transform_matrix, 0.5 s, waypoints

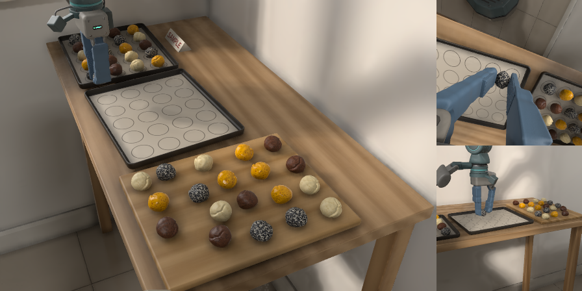R 494 349 80, -1 -1 -100, -7 100 -1, 25. Camera 353 -584 555, 34 73 -59, 91 -42 0
matrix: -0.998 -0.069 -0.013 0.494 -0.069 0.998 -0.013 0.349 0.014 -0.012 -1.000 0.080; gripper: 0.025

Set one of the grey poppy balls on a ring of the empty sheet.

matrix: -0.997 -0.077 -0.006 0.495 -0.077 0.997 -0.005 0.375 0.007 -0.005 -1.000 0.059; gripper: 0.022
